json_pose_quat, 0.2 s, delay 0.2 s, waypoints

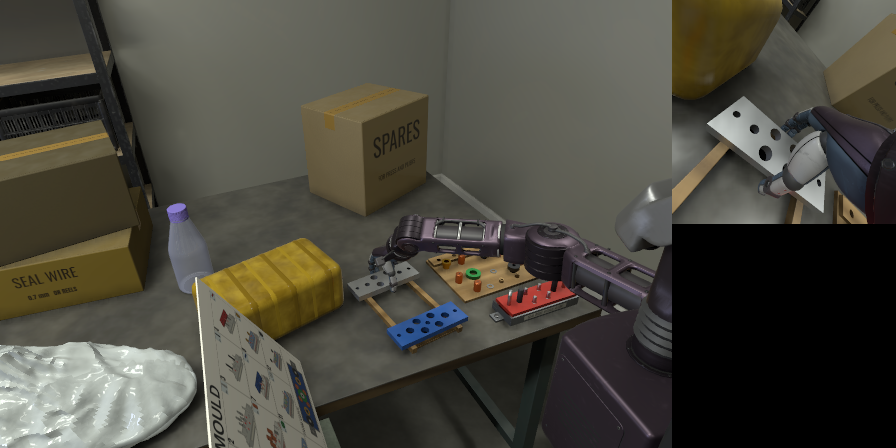R 624 160 26, 0 0 -100, 96 28 0, 69, tips 13 -2 104, 20 80 105, 6 80 105, -8 34 56, -18 33 50. Base. Camera -256 405 741, 84 -14 -52, -20 -98 -7
{"arm": {"position": [0.624, 0.160, 0.026], "rotation": [0.000, -0.600, -0.800, 0.000], "gripper": 0.069, "thumb": [0.013, -0.002, 0.104], "index": [0.020, 0.080, 0.105], "middle": [0.006, 0.080, 0.105], "ring": [-0.008, 0.034, 0.056], "little": [-0.018, 0.033, 0.050]}, "base": [0.000, 0.000, 0.000]}

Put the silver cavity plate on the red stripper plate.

{"arm": {"position": [0.624, 0.160, 0.025], "rotation": [0.000, -0.604, -0.797, 0.000], "gripper": 0.058, "thumb": [0.013, 0.005, 0.104], "index": [0.020, 0.075, 0.105], "middle": [0.006, 0.075, 0.105], "little": [-0.017, 0.033, 0.050]}, "base": [0.000, 0.000, -0.001]}
